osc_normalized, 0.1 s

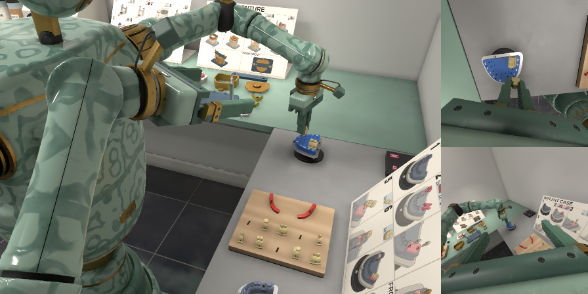R 370 -1 1287, 43 85 -29, 88 -47 -7, 110. L 462 454 971, 3 1 -100, -34 -94 -2, 15. Base. Camera 548 -469 1533, -29 77 -58, 94 35 0

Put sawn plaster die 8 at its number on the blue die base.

[0.000, 0.000, 0.000, 0.000, 0.000, 0.000, -1.00, 0.001, 0.019, -0.032, 0.000, 0.000, 0.000, 1.00, 0.000, 0.000, 0.000]
